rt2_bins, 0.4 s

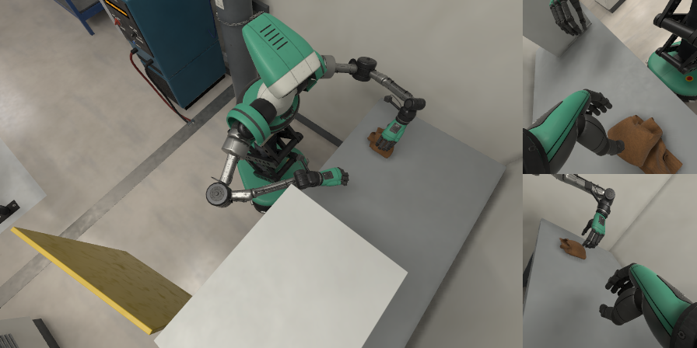R 473 -93 945, 25 34 -91, 54 73 42, 31, tips 15 24 124, 21 70 125, 4 70 125, -13 70 122, -28 72 109. L 532 238 917, 0 24 -97, 1 97 24, 67, tips 15 -6 125, 21 -88 125, 4 -88 126, -13 -88 121, -28 -90 109. Base. Camera 539 -602 1993, -30 28 -91, 76 65 -5

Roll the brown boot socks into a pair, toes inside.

0 128 128 128 128 128 128 173 128 128 128 128 128 128 128 128 128 128 128 128 128 128 128 123 132 89 163 128 130 77 128 128 128 128 128 128 128 128 128 128 128 128 128 128 128 128 128 128
